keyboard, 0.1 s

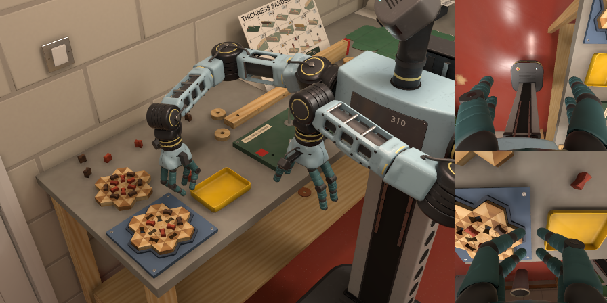R -152 919 1029, 14 98 -11, 72 -3 69, 17, tips 19 -16 131, 19 17 132, -19 15 131, -19 -16 131. L 150 756 838, 0 100 0, -70 0 71, 112, tips 19 66 131, 19 -66 131, -19 -66 131, -19 66 131. Base. Camera 1001, -2 61 79, 100 3 0

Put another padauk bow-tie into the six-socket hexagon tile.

R> d1 w13 k1 e4 l1
